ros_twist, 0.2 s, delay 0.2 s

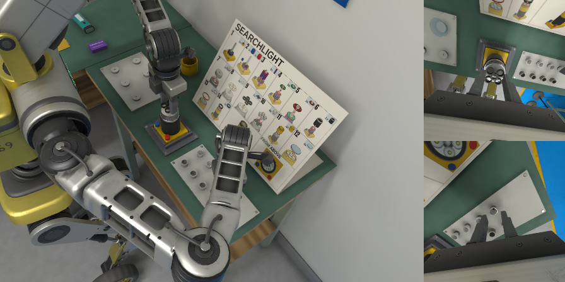R 373 -293 48, 0 0 -100, -28 -96 0, 30. L 325 -44 139, 0 0 -100, 11 -99 0, 37. Base. Camera 89 -610 860, 32 46 -83, 87 -49 6

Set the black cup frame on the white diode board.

right_twist: {linear: {x: 0.000, y: 0.000, z: 0.000}, angular: {x: 0.00, y: 0.00, z: 0.00}}
right_gripper: {position: 0.030}
left_twist: {linear: {x: 0.000, y: 0.003, z: -0.019}, angular: {x: 0.00, y: 0.00, z: 0.00}}
left_gripper: {position: 0.034}
cmd_vel: {linear: {x: 0.000, y: 0.000}, angular: {z: 0.00}}
